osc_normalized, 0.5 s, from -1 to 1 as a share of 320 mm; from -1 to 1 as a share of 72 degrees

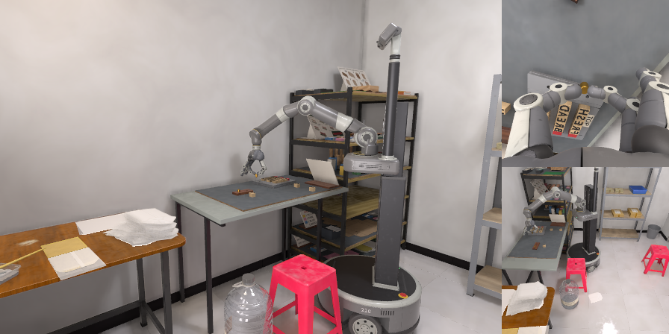R 752 -9 95, 2 0 -100, 99 -17 2, 9, tips 0 -18 158, 30 96 176, 0 14 160, -30 100 174. Base. Camera 27 1887 491, 37 -91 -17, -93 -37 -1

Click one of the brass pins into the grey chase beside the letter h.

[0.002, -0.189, -0.090, 0.000, 0.000, 0.000, 1.00, 0.000, 0.000, 0.000, 0.000, -0.003, 0.002, 0.000, 0.000, 0.000, 0.000, -0.005, 0.001, 0.000, 0.000, 0.000]
